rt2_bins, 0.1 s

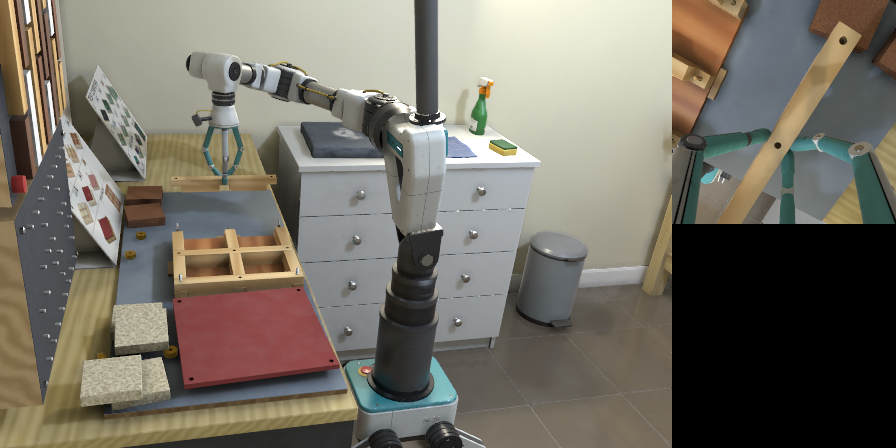R 486 -248 126, 0 3 -100, -1 -100 -3, 19, tips 0 -24 199, 6 10 197, -8 10 197. Base. Camera 632 1401 784, -25 -87 -43, -97 24 7

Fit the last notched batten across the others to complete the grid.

0 128 147 128 129 128 129 248 128 128 128 128 128 128 128 128 128 128 128 128
